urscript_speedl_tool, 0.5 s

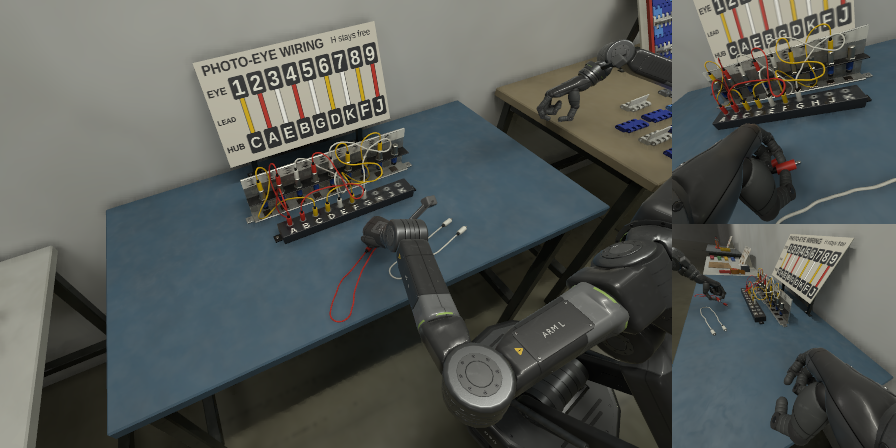R 616 621 939, -14 88 -44, -95 0 31, 9, tips 17 30 106, 18 64 107, 6 44 74, -10 40 66, -21 39 60. L 94 738 603, 23 94 25, 70 2 -71, 2, tips 18 -34 106, 19 -57 108, 7 -45 63, -10 -43 56, -22 -42 51. Base. Camera 785, -4 74 67, 100 6 0

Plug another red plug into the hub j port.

speedl(in_tool([-0.001, 0.001, 0.000, 0.00, 0.00, 0.00]), a=5) # right
rq_move(230) # right
set_thumb([0.000, 0.000, 0.000]) # right
set_index([0.000, 0.000, 0.000]) # right
set_middle([0.000, 0.000, 0.000]) # right
set_ring([0.000, 0.000, 0.000]) # right
set_little([0.000, 0.000, 0.000]) # right
speedl(in_tool([0.093, -0.054, -0.002, -0.08, -0.69, 0.84]), a=5) # left
rq_move(255) # left
set_thumb([0.000, 0.000, 0.000]) # left
set_index([0.000, 0.000, 0.000]) # left
set_middle([0.000, 0.000, 0.000]) # left
set_ring([0.000, 0.000, 0.000]) # left
set_little([0.000, 0.000, 0.000]) # left
set_base([0.000, 0.000, 0.000])
